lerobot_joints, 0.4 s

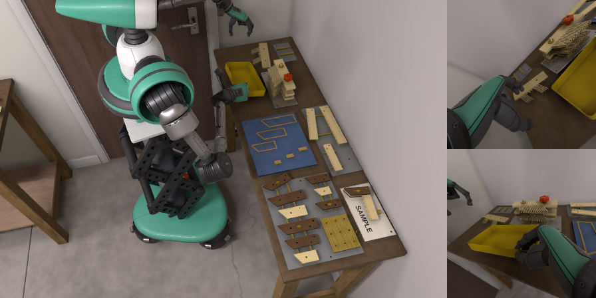R joints 20 35 -63 118 -7 -47 106, 386 62 925, 13 72 -68, 99 -16 3, 0, tips 17 41 124, 24 54 125, 7 51 124, -10 43 56, -22 42 51. L joints 33 61 -30 97 68 -61 -4, 526 326 1001, -1 0 -100, -92 40 1, 67, tips 15 -6 124, 24 -88 125, 7 -88 125, -10 -40 66, -21 -39 60. Torso joints 362. Base. Camera -81 -979 2033, 20 55 -81, 92 -40 -4
{"right_j1.pos": 19.6, "right_j2.pos": 35.1, "right_j3.pos": -63.2, "right_j4.pos": 118.3, "right_j5.pos": -6.9, "right_j6.pos": -46.7, "right_j7.pos": 106.2, "right_grip.pos": 0, "right_thumb_x.pos": 16.5, "right_thumb_y.pos": 41.2, "right_thumb_z.pos": 123.7, "right_index_x.pos": 24.0, "right_index_y.pos": 54.2, "right_index_z.pos": 125.2, "right_middle_x.pos": 6.6, "right_middle_y.pos": 51.3, "right_middle_z.pos": 124.5, "right_ring_x.pos": -10.0, "right_ring_y.pos": 43.2, "right_ring_z.pos": 55.7, "right_little_x.pos": -22.0, "right_little_y.pos": 42.3, "right_little_z.pos": 50.8, "left_j1.pos": 33.1, "left_j2.pos": 60.7, "left_j3.pos": -29.9, "left_j4.pos": 96.6, "left_j5.pos": 68.4, "left_j6.pos": -60.8, "left_j7.pos": -3.8, "left_grip.pos": 70, "left_thumb_x.pos": 15.0, "left_thumb_y.pos": -5.8, "left_thumb_z.pos": 124.2, "left_index_x.pos": 24.0, "left_index_y.pos": -87.8, "left_index_z.pos": 125.3, "left_middle_x.pos": 6.8, "left_middle_y.pos": -87.8, "left_middle_z.pos": 125.1, "left_ring_x.pos": -9.7, "left_ring_y.pos": -40.1, "left_ring_z.pos": 65.9, "left_little_x.pos": -21.2, "left_little_y.pos": -38.8, "left_little_z.pos": 59.6, "t1.pos": 362.1, "forward.pos": 0.0, "left.pos": 0.0, "turn_left.pos": 0.0}

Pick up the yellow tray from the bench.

{"right_j1.pos": 15.7, "right_j2.pos": 36.3, "right_j3.pos": -62.5, "right_j4.pos": 122.4, "right_j5.pos": -18.5, "right_j6.pos": -44.6, "right_j7.pos": 110.0, "right_grip.pos": 0, "right_thumb_x.pos": 19.3, "right_thumb_y.pos": 76.2, "right_thumb_z.pos": 104.7, "right_index_x.pos": 19.2, "right_index_y.pos": 35.3, "right_index_z.pos": 115.8, "right_middle_x.pos": 4.9, "right_middle_y.pos": 34.3, "right_middle_z.pos": 113.8, "right_ring_x.pos": -10.1, "right_ring_y.pos": 43.4, "right_ring_z.pos": 55.6, "right_little_x.pos": -21.3, "right_little_y.pos": 41.5, "right_little_z.pos": 51.5, "left_j1.pos": 33.0, "left_j2.pos": 60.7, "left_j3.pos": -30.0, "left_j4.pos": 96.5, "left_j5.pos": 68.4, "left_j6.pos": -60.7, "left_j7.pos": -3.8, "left_grip.pos": 70, "left_thumb_x.pos": 14.9, "left_thumb_y.pos": -6.0, "left_thumb_z.pos": 124.2, "left_index_x.pos": 24.0, "left_index_y.pos": -87.6, "left_index_z.pos": 125.3, "left_middle_x.pos": 6.7, "left_middle_y.pos": -88.1, "left_middle_z.pos": 125.1, "left_ring_x.pos": -9.8, "left_ring_y.pos": -40.0, "left_ring_z.pos": 65.9, "left_little_x.pos": -21.1, "left_little_y.pos": -38.9, "left_little_z.pos": 60.0, "t1.pos": 362.6, "forward.pos": 0.1, "left.pos": 0.0, "turn_left.pos": 0.0}
